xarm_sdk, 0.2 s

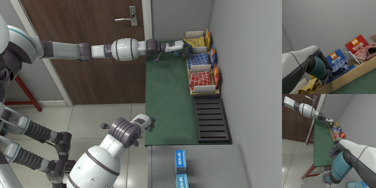R 692 -138 189, 1 0 -100, 50 86 0, 71, tips 21 13 153, 29 104 155, 5 103 154. L 971 506 65, 75 2 -67, -67 0 -75, 0, tips 19 -46 154, 30 -61 154, 6 -60 154. Base. Camera 781 -648 1125, -8 62 -78, 100 3 -8
right.set_servo_cartesian([692.1, -138.4, 189.2, 180.0, 0.5, 149.9])
right.set_gripper_position(504)
right.move_thumb(21.4, 12.6, 153.0)
right.move_index(29.4, 103.9, 154.7)
right.move_middle(5.5, 103.3, 153.9)
left.set_servo_cartesian([971.2, 506.4, 64.7, -131.8, 0.6, -88.9])
left.set_gripper_position(0)
left.move_thumb(19.2, -46.1, 154.3)
left.move_index(30.3, -61.3, 154.5)
left.move_middle(5.6, -60.3, 154.4)
base.move(0.0, 0.0, 0.0)

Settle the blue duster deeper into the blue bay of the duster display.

right.set_servo_cartesian([692.0, -138.2, 189.3, 180.0, 0.5, 149.9])
right.set_gripper_position(507)
right.move_thumb(21.5, 12.7, 153.0)
right.move_index(29.4, 104.0, 154.7)
right.move_middle(5.4, 103.3, 153.9)
left.set_servo_cartesian([972.3, 508.7, 63.8, -131.8, 0.5, -90.5])
left.move_thumb(24.2, -75.3, 143.1)
left.move_index(28.9, -44.8, 147.2)
left.move_middle(6.5, -52.8, 150.4)
